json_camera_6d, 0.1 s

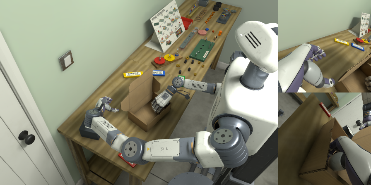R 123 116 1431, -30 65 70, -63 42 -66, 0, tips 14 44 121, 20 52 123, 4 56 125, -12 56 122, -28 58 109. L -148 72 1288, 65 12 75, 54 63 -57, 70, tips 15 -4 124, 21 -89 125, 4 -89 125, -12 -90 121, -27 -90 109. Base. Camera 1136, 2 -68 -73
{"right": {"position": [0.123, 0.116, 1.431], "rotation": [0.717, 0.638, -0.279, -0.628, 0.418, -0.656], "gripper": 0.000, "thumb": [0.014, 0.044, 0.121], "index": [0.020, 0.052, 0.123], "middle": [0.004, 0.056, 0.125], "ring": [-0.012, 0.056, 0.122], "little": [-0.028, 0.058, 0.109]}, "left": {"position": [-0.148, 0.072, 1.288], "rotation": [0.537, -0.770, -0.346, 0.536, 0.627, -0.565], "gripper": 0.070, "thumb": [0.015, -0.004, 0.124], "index": [0.021, -0.089, 0.125], "middle": [0.004, -0.089, 0.125], "ring": [-0.012, -0.090, 0.121], "little": [-0.027, -0.090, 0.109]}, "base": [0.000, 0.000, 0.000]}

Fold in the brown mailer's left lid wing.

{"right": {"position": [0.124, 0.127, 1.444], "rotation": [0.723, 0.628, -0.289, -0.630, 0.427, -0.648], "gripper": 0.000, "thumb": [0.016, 0.050, 0.120], "index": [0.020, 0.049, 0.123], "middle": [0.004, 0.054, 0.124], "ring": [-0.012, 0.056, 0.122], "little": [-0.028, 0.058, 0.109]}, "left": {"position": [-0.151, 0.072, 1.292], "rotation": [0.534, -0.772, -0.345, 0.535, 0.625, -0.569], "gripper": 0.070, "thumb": [0.015, -0.004, 0.124], "index": [0.021, -0.089, 0.125], "middle": [0.004, -0.090, 0.125], "ring": [-0.012, -0.090, 0.121], "little": [-0.028, -0.092, 0.109]}, "base": [0.000, 0.000, 0.000]}
